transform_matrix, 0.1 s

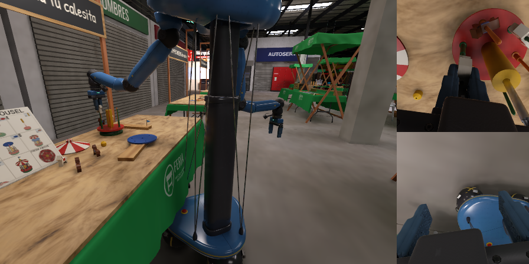R 42 -562 771, 0 0 -100, -98 18 0, 94. L 511 617 960, 0 0 -100, 54 -84 0, 16. Base. Camera -927 484 1168, 88 -38 -28, -40 -92 1
right matrix: -0.178 -0.984 -0.002 0.042 -0.984 0.178 -0.003 -0.562 0.003 0.002 -1.000 0.771; gripper: 0.094
left matrix: 0.841 0.542 -0.001 0.511 0.542 -0.841 -0.002 0.617 -0.001 0.001 -1.000 0.960; gripper: 0.016
base: 0.000 0.000 0.000

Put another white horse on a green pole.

left matrix: 0.841 0.542 0.001 0.511 0.542 -0.841 0.000 0.617 0.000 0.001 -1.000 0.940; gripper: 0.000
base: 0.000 0.000 0.001
